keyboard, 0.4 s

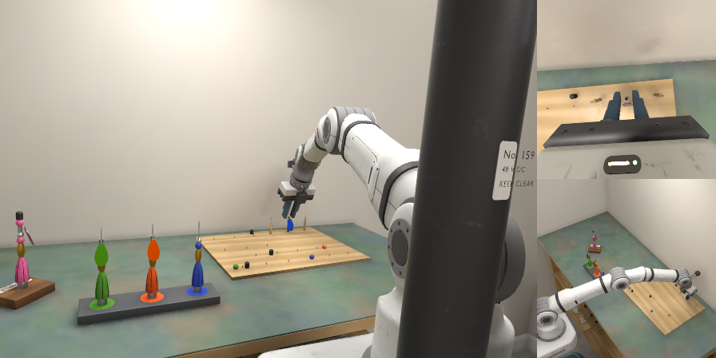R 86 304 1233, -19 90 38, 90 0 43, 20. Base. Camera 376, 1 15 99, 100 -6 0

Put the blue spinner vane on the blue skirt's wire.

> f3
